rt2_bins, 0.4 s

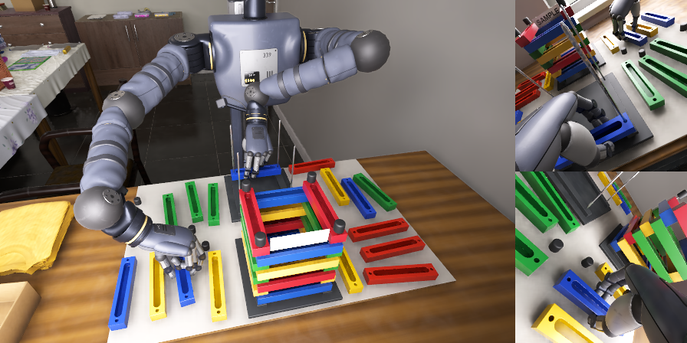R 672 -280 29, 20 3 -98, -16 99 0, 24, tips 15 26 126, 24 65 126, 6 65 127, -10 41 66, -22 39 60. L 385 -90 48, 1 -19 -98, -100 -2 -1, 26, tips 15 -26 124, 24 -67 125, 6 -68 125, -10 -42 56, -22 -42 51. Base. Camera 1057 -193 564, -78 15 -61, 20 98 0

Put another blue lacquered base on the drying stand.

0 121 138 176 128 126 104 234 130 147 120 127 121 125 127 119 124 128 128 126 129 128 125 128 128 185 128 128 128 161 128 131 128 128 125 128 128 125 128 128 129 130 128 129 130 128 128 128
